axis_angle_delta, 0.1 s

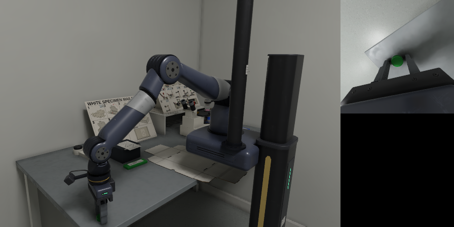R 166 584 775, 1 0 -100, 96 -27 1, 46. Base. Camera -438 935 1265, 65 -73 -22, -74 -67 2

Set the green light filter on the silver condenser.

position: 0.0 0.0 0.0; rotation: -1.00 0.01 -0.02 0.1; gripper: 4.4
base: 0.0 0.0 0.0
